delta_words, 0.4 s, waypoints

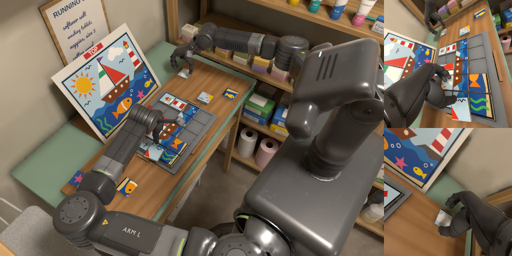R -33 842 945, 1 100 0, -85 1 53, 59, tips 15 10 124, 24 84 126, 6 84 126, -10 40 66, -22 39 60. L -114 825 588, -1 100 -6, -4 -6 -100, 46, tips 15 -16 125, 24 -78 126, 7 -78 125, -10 -40 66, -21 -39 60. Base. Camera 911, 1 80 60, 100 -1 0

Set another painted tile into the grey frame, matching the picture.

R right 8 down 3 away 14 ccw 1 open 1t500500500i500500500m500500500r500502498l500500500 L left 13 down 1 near 51 tipaway 3 cw 20 tipright 1 open 13t500506500i500495500m500493500r500500500l500500500 B500500500
